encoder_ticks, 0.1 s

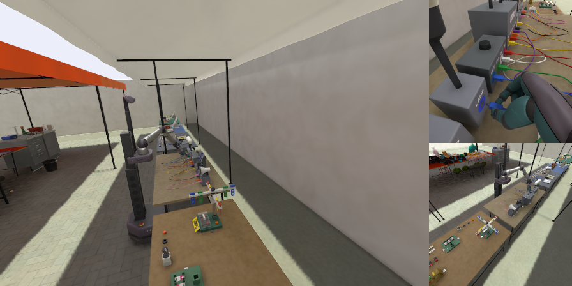R joints -46 73 2 62 125 -71 5, 584 308 54, 60 -4 -80, -7 -100 0, 1, tips 17 36 124, 16 58 125, 7 45 62, -10 43 56, -22 42 51. Torso joints 746. Base. Camera 266 -2136 882, 28 92 -27, 95 -31 -5
1524,2883,2075,2751,3471,1235,2107,1,17,36,124,16,58,125,7,45,62,-10,43,56,-22,42,51,746,0,0,2048

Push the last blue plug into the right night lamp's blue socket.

1521,2876,2066,2765,3461,1259,2095,0,18,48,120,18,46,121,7,45,62,-11,43,56,-21,41,51,745,0,0,2048
